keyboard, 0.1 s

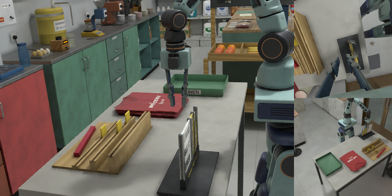R 79 434 1194, 1 100 1, 96 -1 -30, 28. Base. Camera 1498, -2 33 94, 100 7 0

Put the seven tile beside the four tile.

> a13 f6 w18
